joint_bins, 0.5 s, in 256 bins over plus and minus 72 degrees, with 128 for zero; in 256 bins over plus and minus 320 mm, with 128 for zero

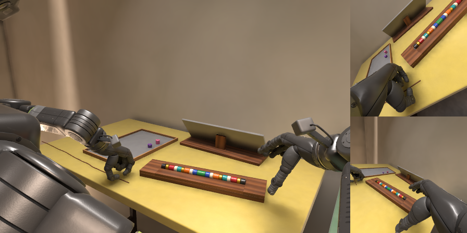R joints 47 53 -9 91 102 -73 -12, 546 -293 134, 1 58 -81, 81 47 35, 96, tips 15 -12 123, 21 106 124, 4 106 125, -13 107 122, -28 104 102. L joints 86 44 -86 128 41 -89 86, 463 126 5, 0 0 -100, -100 -4 0, 7, tips 18 -31 106, 18 -63 108, 6 -43 74, -10 -40 66, -22 -39 60. Torso joints 170. Base. Camera -7 -450 407, 76 59 -27, 61 -79 0

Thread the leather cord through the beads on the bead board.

128 128 128 128 128 128 128 255 128 128 128 128 128 128 128 128 128 128 128 128 128 128 128 126 130 127 128 127 132 125 19 128 128 128 128 128 128 128 128 128 128 128 128 128 128 128 128 128 128 128
